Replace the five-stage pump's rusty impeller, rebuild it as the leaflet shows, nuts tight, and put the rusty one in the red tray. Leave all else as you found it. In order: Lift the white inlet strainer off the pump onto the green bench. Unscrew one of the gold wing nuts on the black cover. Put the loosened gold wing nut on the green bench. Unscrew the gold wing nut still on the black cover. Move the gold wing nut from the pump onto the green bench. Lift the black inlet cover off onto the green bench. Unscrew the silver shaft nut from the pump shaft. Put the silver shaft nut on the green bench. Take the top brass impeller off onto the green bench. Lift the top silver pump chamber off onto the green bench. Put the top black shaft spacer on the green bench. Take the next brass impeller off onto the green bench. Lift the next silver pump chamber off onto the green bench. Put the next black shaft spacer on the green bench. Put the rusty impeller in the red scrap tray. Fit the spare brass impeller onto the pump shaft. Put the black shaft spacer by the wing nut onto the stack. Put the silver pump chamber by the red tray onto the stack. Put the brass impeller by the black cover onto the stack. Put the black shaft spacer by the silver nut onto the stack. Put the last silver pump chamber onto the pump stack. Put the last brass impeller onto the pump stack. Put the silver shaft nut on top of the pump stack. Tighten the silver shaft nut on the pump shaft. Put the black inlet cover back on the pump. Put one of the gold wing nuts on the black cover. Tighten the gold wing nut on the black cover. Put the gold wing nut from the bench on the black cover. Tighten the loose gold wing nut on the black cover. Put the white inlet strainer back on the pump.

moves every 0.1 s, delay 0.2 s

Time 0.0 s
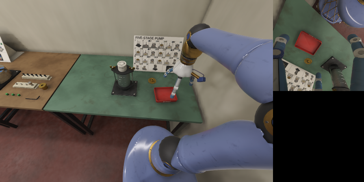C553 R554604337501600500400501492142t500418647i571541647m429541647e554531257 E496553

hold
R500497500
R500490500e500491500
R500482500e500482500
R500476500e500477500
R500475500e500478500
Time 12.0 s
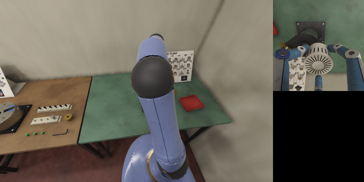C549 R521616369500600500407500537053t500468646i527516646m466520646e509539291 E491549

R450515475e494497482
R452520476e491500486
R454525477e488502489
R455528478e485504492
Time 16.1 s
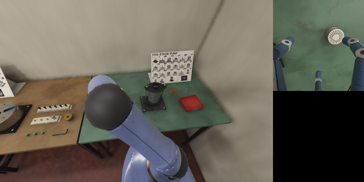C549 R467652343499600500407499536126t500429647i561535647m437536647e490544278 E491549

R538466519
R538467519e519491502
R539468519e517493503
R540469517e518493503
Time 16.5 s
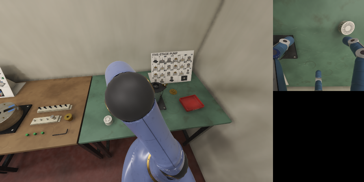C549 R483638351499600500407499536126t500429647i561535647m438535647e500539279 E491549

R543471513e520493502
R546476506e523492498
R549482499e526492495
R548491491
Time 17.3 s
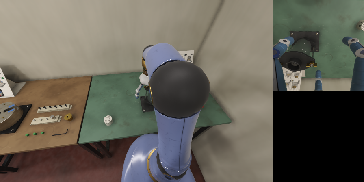C549 R520623353499600500407499536126t500429647i561535647m438535647e521533277 E491549

R502523499
R501514500
R500505500
hold
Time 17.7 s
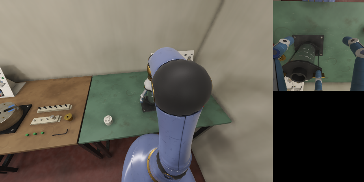C549 R523631352500600500407500536126t500429647i561535647m438535647e518534279 E491549

hold
R500500500
hold
R502500501
R505500504
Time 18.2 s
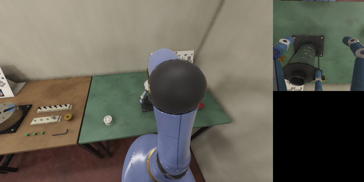C549 R523633352500600500407500536126t500429647i561535647m438535647e517534279 E491549

R507500508
R508499510
R506500510
R504500512
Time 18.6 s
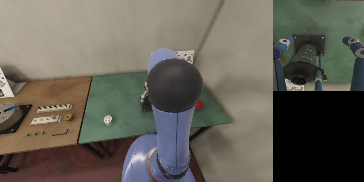C549 R525633354500600500407500536126t500429647i561535647m438535647e516534281 E491549

R499500515
R493500518m496501499e484508514
R486500515m495502498
R480500508m495504498
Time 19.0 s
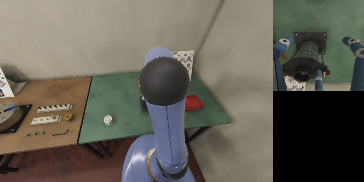C549 R526633358500600500407500536123t500429647i561535647m442534648e513536286 E491549

R480500499m496505498
R482500489m497506498
R488500482m500505499
R496500479m503505500
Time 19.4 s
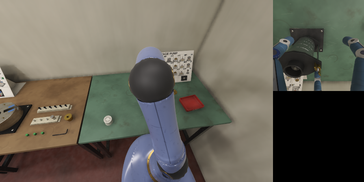C549 R519633362500600500407500536126t500429647i561535647m436533646e508538287 E491549

R505500480m505503501
R514500484m507500502
R519499491m507497502
R521499500m507495503
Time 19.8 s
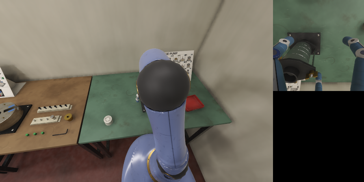C549 R517633354500600500407500536130t500429647i561535647m433540644e513535281 E491549

R519500509m507494503e493504510
R514500516m505494502e485507516
R506500520m501492501
R498501522m496494500
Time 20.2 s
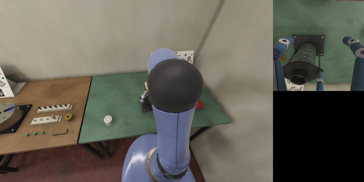C549 R526633354500600500406500535124t500429647i561535647m444540647e515535283 E491549

R489501519m491499499
R481501513m489502498
R478501503m489506498
R478501493m491507498
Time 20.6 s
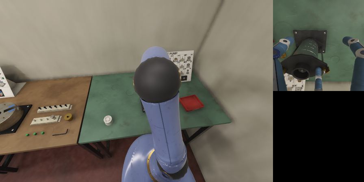C549 R525633361500600500407500536118t500429647i561535647m447528648e510538288 E491549

R484500485m494506498
R492500480m498505499
R501500479m503504500
R509499482m507502502e515493485
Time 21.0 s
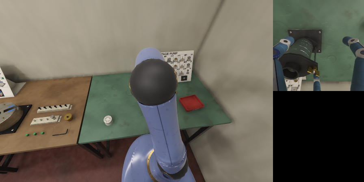C549 R517633359500600500407500537129t500429647i561535647m431532645e509537285 E491549

R516499488m511501503e512496491
R521499496m512498503e507498499
R521500506m511495503
R517500515m508494502
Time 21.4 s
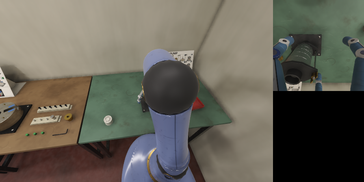C549 R520633352500600500407500536132t500429647i561535647m432542644e516534279 E491549

R509501520m503492501
R500501522m498493501
R491501520m492496500
R483501515m489501499
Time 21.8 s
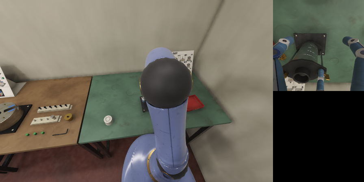C549 R527633357500600500406500535120t500429647i561535647m449537648e513536284 E491549

R479501507m489505498
R478501497m490508498
R482500488m494507498
R489500481m497506499e505493483
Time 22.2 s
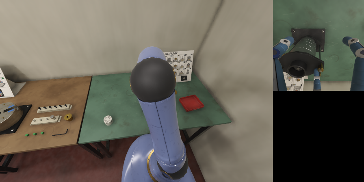C549 R521633362500600500407500536122t500429647i561535647m440528648e508538288 E491549

R497500479m501504500
R506500480m505503501
R515499486m509501502
R521499494m511500502
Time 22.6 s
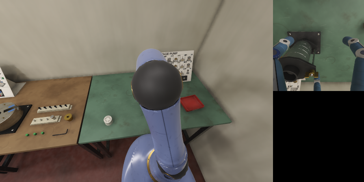C549 R517633355500600500407500536132t500429647i561535647m429536644e511536282 E491549

R521499503m511497502
R518500512m508495502
R512500518m506495502
R504501522m501495501
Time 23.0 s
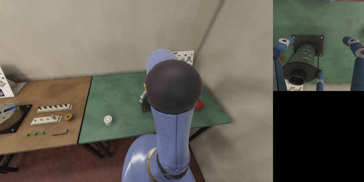C549 R524633353500600500406500535128t500429647i561535647m439543645e516534280 E491549

R495501522m495496500
R486502518m488500499
R480502511m483504498e485507506
R477501501m484509497e489503498
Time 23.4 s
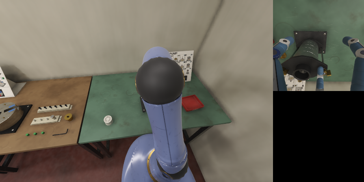C549 R526632360500600500407500536115t500429647i561535647m454530648e511537287 E491549

R479500491m489509497
R485500484m494507498
R494500480
R504500479m503502501
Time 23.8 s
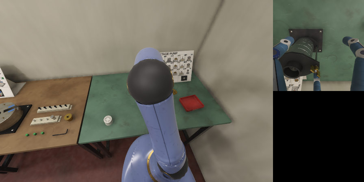C549 R518633360500600500407500537128t500429647i561535647m433532646e508538286 E491549

R513500484m507501502
R519499491m511500503
R521499499m512496503
R521500508m510493503
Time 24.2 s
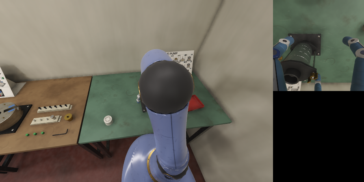C549 R519633353500600500407500536133t500429647i561535647m428541643e514535280 E491549

R516500516m507493503
R508501521m503494502
R498501522m498495501e481511519
R489501520m492498499e480511516
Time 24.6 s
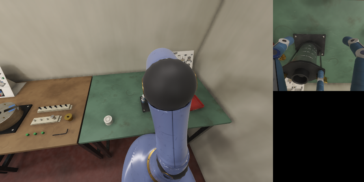C549 R526633355500600500406500535123t500429647i561535647m445540647e515535283 E491549

R482501512m492499499
R479500502m493501499
R482500493m495500499
R487500486m498502499
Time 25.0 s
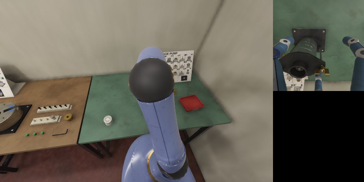C549 R521633362500600500407500536124t500429647i561535647m440533647e507539288 E491549

R495500482m501502500
R503500481
R506500485m501501500
hold
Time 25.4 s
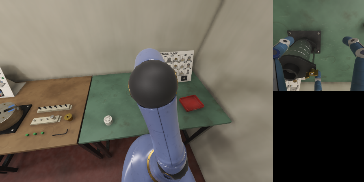C549 R517633357500600500407500536126t500429647i561535647m437534647e509537283 E491549

hold
hold
hold
R499493500t500506500i496498500m505498500
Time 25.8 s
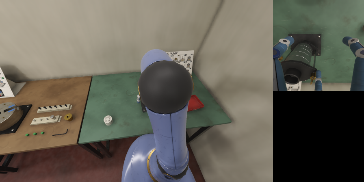C549 R518633353500600500407500536126t500429647i561535647m438535647e513535280 E491549

R497488500t500511500i491495500m509495500
R497485500t500511500i490494500m510494500
R499485501t500508500i490494500m510494500
R500486505500502500500t500505500i490494500m510494500
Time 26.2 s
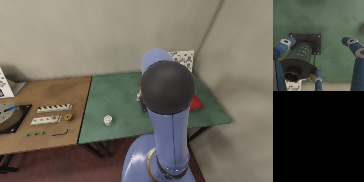C549 R518631354500600500407500536116t500434647i557533647m443533647e514535279 E491549

R500489509500504500500t500504500i490494500m510494500
R501494514500507500500t500505500i490494500m510494500e484506510
R502497518500508500500t500507500i490494500m510494500e480509515
R502498520500509500500t500509500i490494500m510494500e481510517
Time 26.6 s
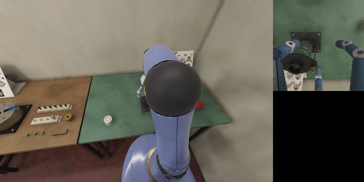C549 R518625355500600500408500539091t500443647i545526647m455526647e515534279 E491549

R502499519500509500500t500509500i489494500m511494500
R502499519500509500500t500511500i489494500m511494500
R502499519501509500500t500512500i490495500m510494500
R502498519501509500500t500512500i495497500m505497500
